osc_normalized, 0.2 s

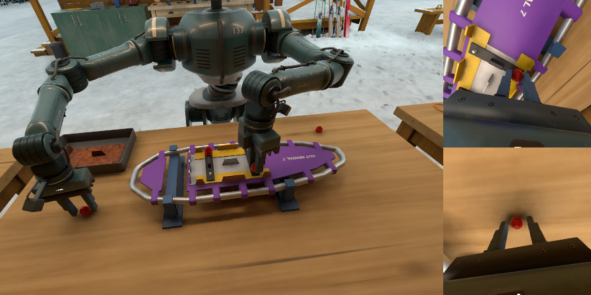R 538 -427 22, 1 1 -100, 15 -99 0, 40. L 524 43 107, 0 1 -100, 95 30 0, 23. Base. Camera 917 -69 501, -77 5 -64, 10 99 -4

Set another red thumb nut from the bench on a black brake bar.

[0.000, 0.000, 0.000, 0.000, 0.000, 0.000, 0.96, 0.000, 0.000, 0.000, 0.000, 0.000, 0.000, 1.00, 0.000, 0.000, 0.000]
